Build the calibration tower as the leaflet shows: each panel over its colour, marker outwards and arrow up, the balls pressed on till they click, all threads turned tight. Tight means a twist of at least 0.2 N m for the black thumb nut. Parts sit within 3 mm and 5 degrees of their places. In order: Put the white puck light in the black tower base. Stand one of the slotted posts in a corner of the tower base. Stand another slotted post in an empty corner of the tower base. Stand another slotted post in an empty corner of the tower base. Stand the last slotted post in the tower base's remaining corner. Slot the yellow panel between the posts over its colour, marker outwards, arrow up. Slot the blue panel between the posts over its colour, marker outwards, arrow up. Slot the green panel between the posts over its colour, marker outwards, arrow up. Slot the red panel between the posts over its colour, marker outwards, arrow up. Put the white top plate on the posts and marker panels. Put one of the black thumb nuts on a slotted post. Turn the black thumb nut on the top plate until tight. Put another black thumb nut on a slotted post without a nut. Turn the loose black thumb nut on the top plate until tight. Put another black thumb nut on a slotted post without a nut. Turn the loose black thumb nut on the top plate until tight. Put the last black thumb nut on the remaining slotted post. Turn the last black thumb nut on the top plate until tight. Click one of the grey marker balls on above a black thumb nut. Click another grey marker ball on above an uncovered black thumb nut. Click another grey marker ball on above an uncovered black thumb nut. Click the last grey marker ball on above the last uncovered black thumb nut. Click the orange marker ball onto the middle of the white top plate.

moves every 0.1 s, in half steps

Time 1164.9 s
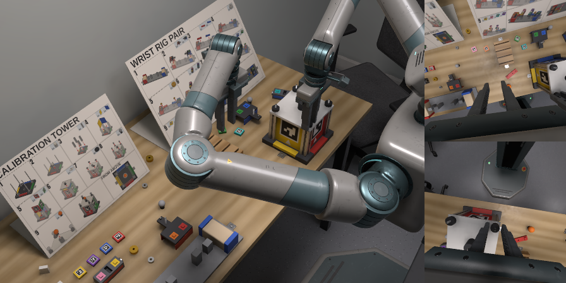C546 R570782540500600500438500422035e617680602 L504758517500600500571500570034e483708436

R502500499500356500500
R502498499500356500500e488552529
R503500501501356502500
R502498499501356502500
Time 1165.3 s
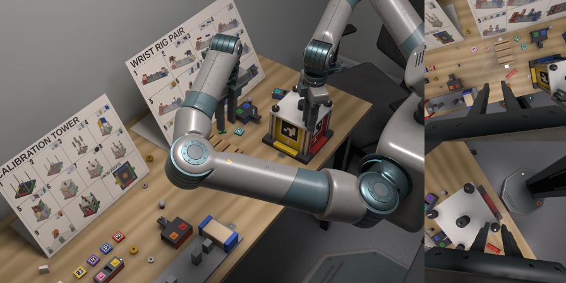C546 R570782541500600500517500401035e615688607 L504758517500600500571500570034e483708437

R504500499500354500500e489548522
R502500499500354500500
R502500499500356500500
R502498499500356500500e490546517
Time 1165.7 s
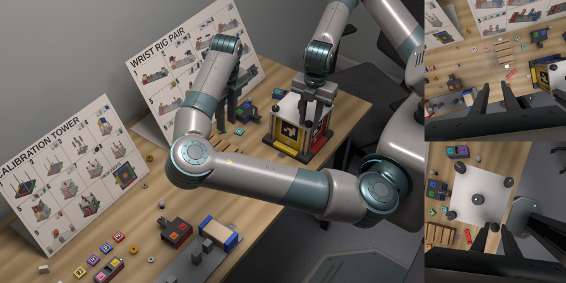C546 R570782540500600500590500457035e613696611 L504758517500600500571500570034e483708437

R502498499501356502500
R502498499501356502500
R502500499501356502500e492540512
R502500499500356500500
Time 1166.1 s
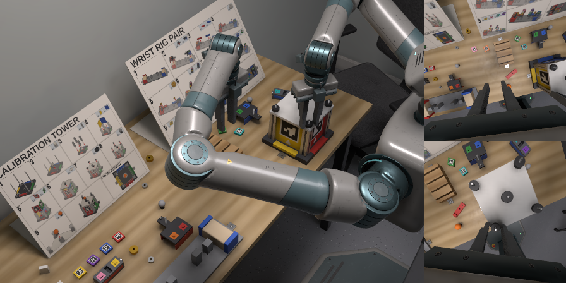C546 R570782540500600500592500539035e612703613 L504758517500600500571500570034e483708437

R502500499500354500500
R502498499500354500500
R502498499501356502500e493540509
R503498501501356502500
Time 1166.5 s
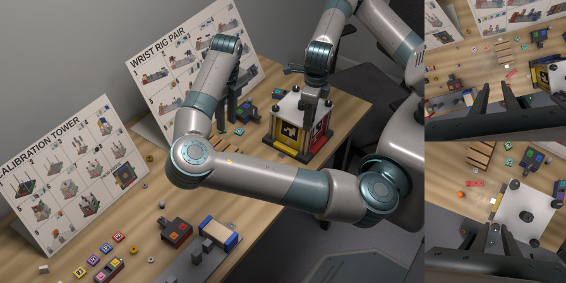C546 R570782540500600500541500591035e610710615 L504758517500600500571500570034e483708437

R504500500500356500500
R504500499500356500500e491540506
R502500499500406500479
R502498499500496500500
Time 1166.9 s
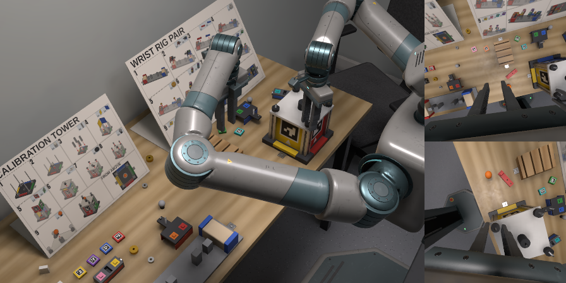C546 R570782541500600500456500590025e609716616 L504758517500600500571500570034e483708437

R502498499500576500500
R502498499500622500500
R502498499500640500500e509464494
R502498499500644500500
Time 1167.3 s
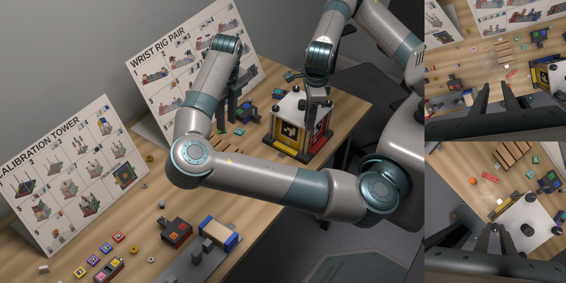C546 R570782541500600500498500600024e610712615 L504758517500600500571500570034e483707437

R502498499500644500500
R502498499500644500500e510460492
R502498499500646500500
R502498499500646500500
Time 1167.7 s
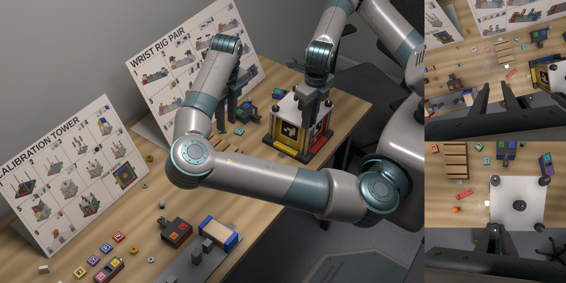C546 R570782541500600500580500559024e611705614 L504758517500600500571500570034e483707437

R502498499500644500500e510460487
R502498499500644500500
R502498499500644500500
R502498499500646500500e509458486
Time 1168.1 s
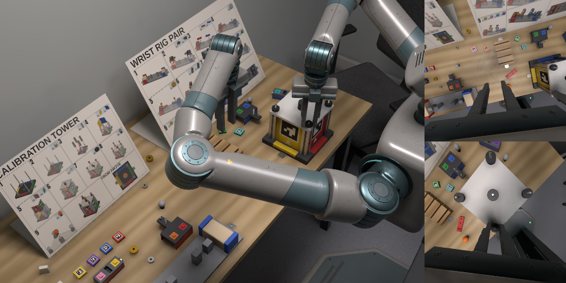C546 R570782541500600500598500479024e613698612 L504758517500600500571500570034e484708437

R502498499500646500500
R502498499500646500500e510454481
R502498499500644500500
R502498499500644500500
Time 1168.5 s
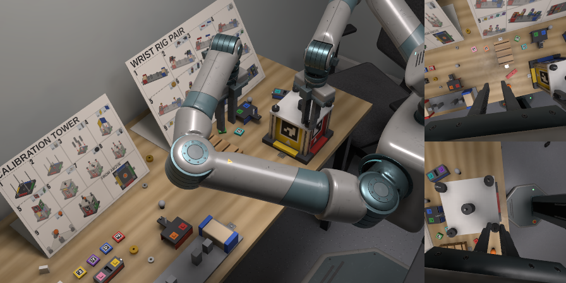C546 R570782541500600500549500413024e614690608 L504758517500600500571500570034e483708437

R502498499500644500500e510452477
R502498499500644500500
R502498499500644500500
R502498499500646500500e509450468
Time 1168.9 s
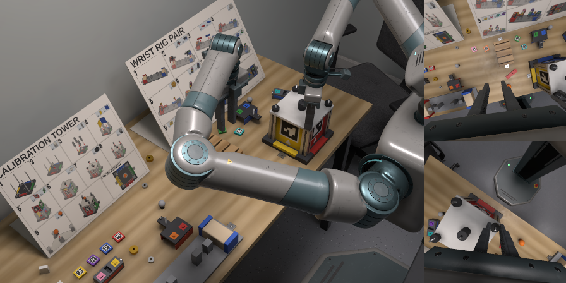C546 R570782541500600500468500405024e616682604 L504758517500600500571500570034e483708437

R502498499500646500500
R502498499500646500500e510444460
R502498499500644500500
R502498499500644500500
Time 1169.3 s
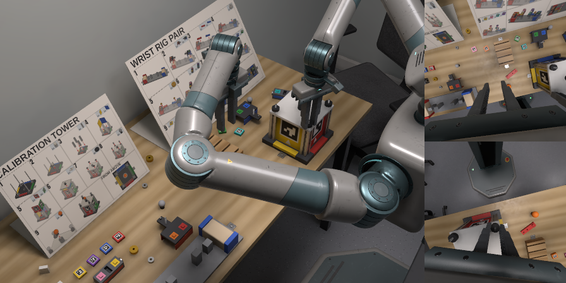C546 R570782541500600500408500462024e618673597 L504758517500600500571500570034e483708437

R502498499500618500500e504452455
R502496499500574500500
hold
hold
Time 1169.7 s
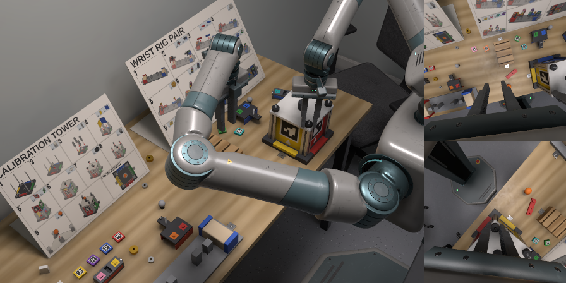C546 R570782541500600499401500512024e619666591 L504758517500600500571500570034e483708437

hold
hold
R502496499500454500510
R502496499500406500500
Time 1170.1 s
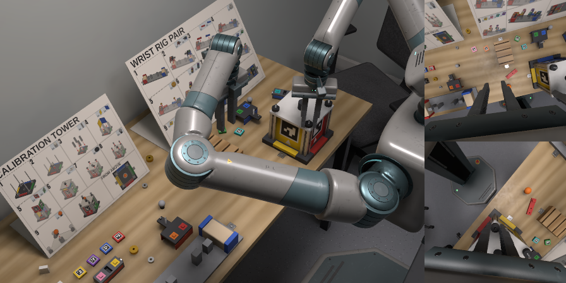C546 R570782541500600500400500509030e619667592 L504758517500600500571500570034e483708437

R502498499500372500500
R503500501500360500500e489560548
R503500501500358500500
R504500499501356502500
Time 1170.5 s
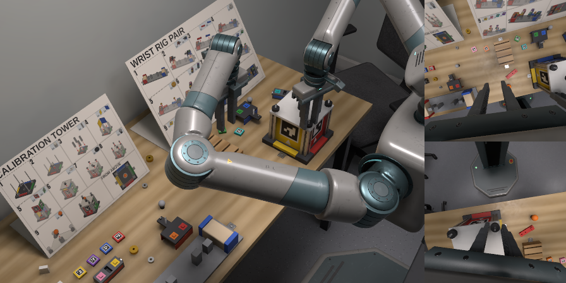C546 R570782541500600500423500436034e617676600 L504758517500600500571500570034e483708436

R504500499501356502500e489558537
R504500499500356500500
R502498499500356500500
R502498499500356500500e489552526
